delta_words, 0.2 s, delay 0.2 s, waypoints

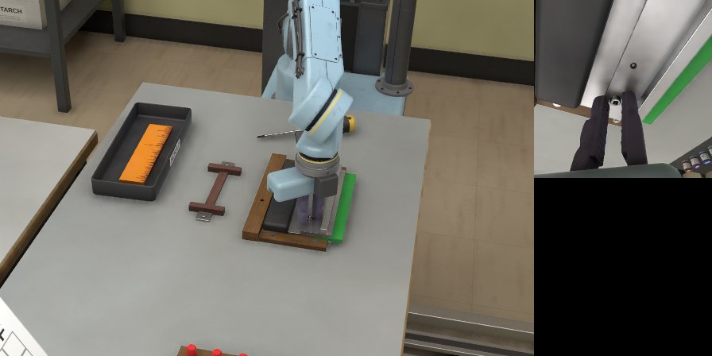R 98 871 1150, 0 100 0, 91 0 42, 14. Camera 903, 1 57 82, 100 -3 0

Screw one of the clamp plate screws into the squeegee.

R left 5 away 4 ccw 52
